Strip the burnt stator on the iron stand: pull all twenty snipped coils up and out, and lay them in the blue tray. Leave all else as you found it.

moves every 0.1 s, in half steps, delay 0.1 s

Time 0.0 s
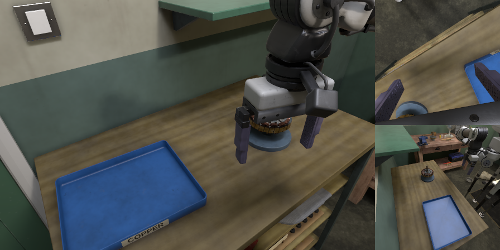C535 R533570327500600500403500475110e620532341

hold
B503503500
B511511500
B521521500
B528528500
B529529500
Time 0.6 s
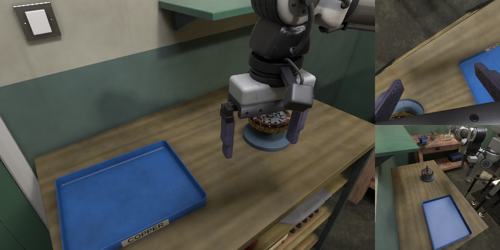C535 R525570331499600501403500475110e615532344

B524524500
B516515500
hold
hold
hold
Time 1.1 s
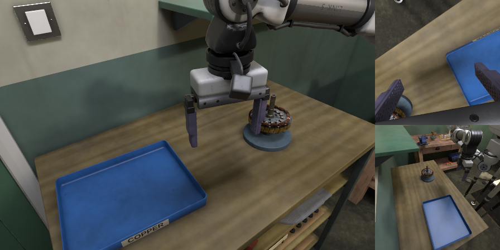C535 R514570338500600500403500475110e602532352

hold
hold
hold
hold
R510502517500496500460
R523502535498494500460
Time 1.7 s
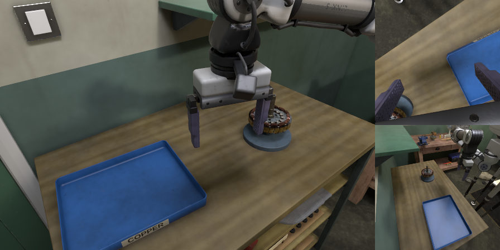C535 R515570338500600501403500475110e603533352

R537504554498490500460
R547506569500486500460e541534493
R554506580500486500460e551514475
R557506584500486500460e549504470
R557506586500486500460e542494467
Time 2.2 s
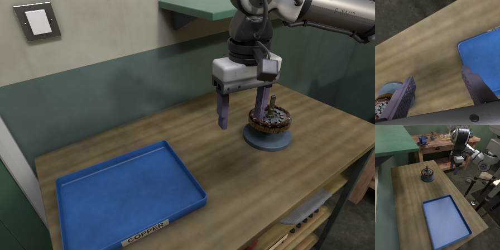C535 R527571356499600499407499464063e615539348

R557506586502486500460e533502476
R557506586502484500500e526512485
R557506586500484500500e520496481
R557506586500486500500e514496486
R557506586502486500500e510510497
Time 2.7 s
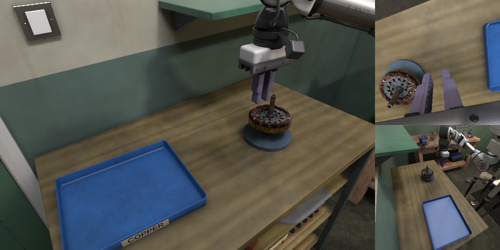C535 R542573380499600499413499451016e622539342

R555508584502486500500
R550506578502486500500
R540504562502488500500
R528504545502490500500
R513502525
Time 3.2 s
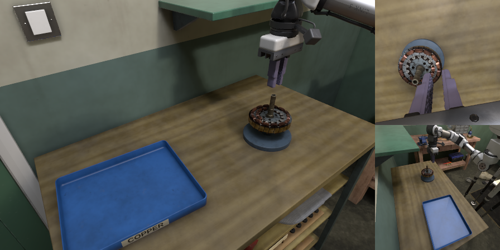C535 R556574400499600500419499441016e622544344

hold
hold
hold
R496514500500492500500
R492532499500484500500
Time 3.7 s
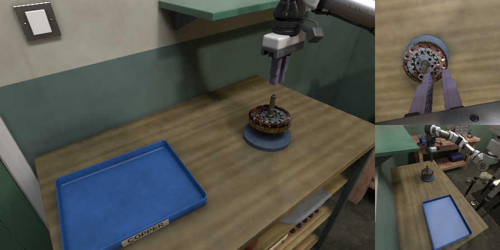C535 R557574402500600500420500440016e622544344

R490554499500476500500
R492564499500470500500e505548511
R492552499500472500500e494602529
R498530500500484500500e477632539
R502516500e479586525
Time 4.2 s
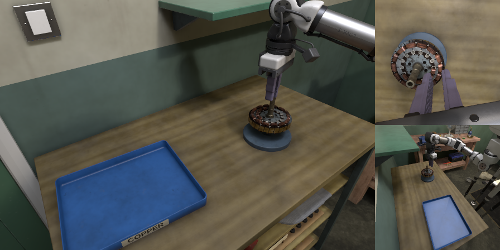C535 R554588401500600500437500423016e621566350

hold
hold
hold
hold
R510500499500508500500e509490493
